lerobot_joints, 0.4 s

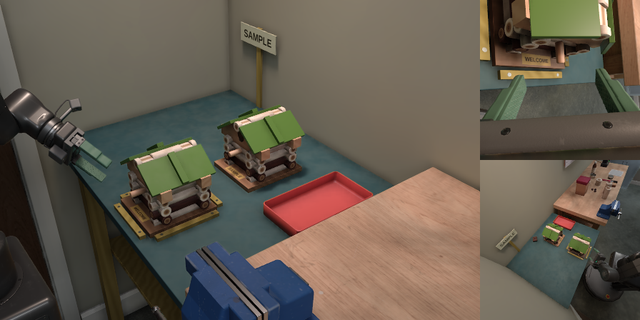R joints -52 30 130 -62 64 92, 373 66 125, 46 -69 -56, -3 -64 76, 80. Torso joints 447. Base. Camera 26 -891 743, 52 67 -52, 79 -62 -1
{"j1.pos": -52.0, "j2.pos": 30.4, "j3.pos": 130.1, "j4.pos": -61.6, "j5.pos": 63.7, "j6.pos": 92.2, "grip.pos": 72, "t1.pos": 447.0, "forward.pos": 0.0, "left.pos": 0.0, "turn_left.pos": 0.0}

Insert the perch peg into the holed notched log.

{"j1.pos": -52.4, "j2.pos": 30.4, "j3.pos": 129.9, "j4.pos": -61.0, "j5.pos": 64.1, "j6.pos": 92.0, "grip.pos": 72, "t1.pos": 446.9, "forward.pos": 0.0, "left.pos": 0.0, "turn_left.pos": 0.0}
